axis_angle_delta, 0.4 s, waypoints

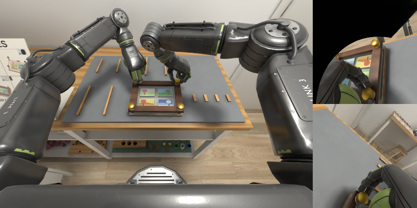R 504 -95 75, 0 -1 -100, 4 -100 1, 19, tips 15 30 124, 24 63 125, 6 64 125, -10 42 56, -22 42 51. L 507 97 76, -1 -1 -100, 85 53 -1, 18, tips 16 -31 124, 24 -64 125, 6 -64 125, -10 -42 56, -22 -42 51. Base. Head 0 54. Camera 97 1 451, 59 0 -81, 0 -100 0

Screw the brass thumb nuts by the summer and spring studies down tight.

right position: -0.1 -0.1 0.1; rotation: 0.04 0.03 1.00 10.5; gripper: 2.4; thumb: 0.1 -0.2 0.0; index: 0.0 0.4 0.0; middle: 0.0 0.3 0.0; ring: 0.0 0.0 0.0; little: 0.0 -0.1 0.1
left position: -0.1 0.1 0.1; rotation: 0.08 0.00 1.00 10.7; gripper: 2.7; thumb: 0.1 0.5 0.0; index: -0.1 -0.5 0.0; middle: 0.0 -0.4 0.0; ring: 0.0 0.1 0.0; little: 0.0 0.1 0.0
base: 0.0 0.0 0.0
head: 0.1 0.0
